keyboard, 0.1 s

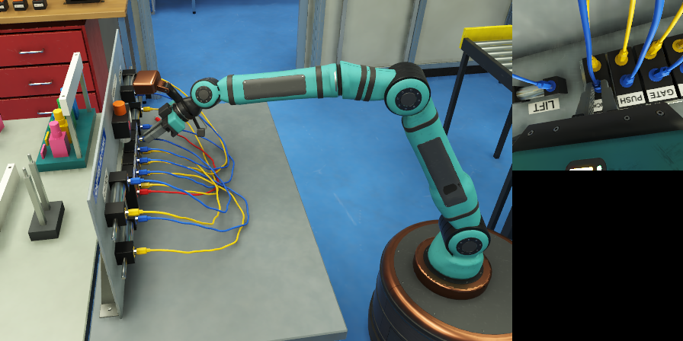R -319 808 1220, -80 58 -13, 16 0 -99, 14. Camera 1803, 0 61 79, 100 0 0

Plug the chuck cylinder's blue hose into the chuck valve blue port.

> a4 s1 x14
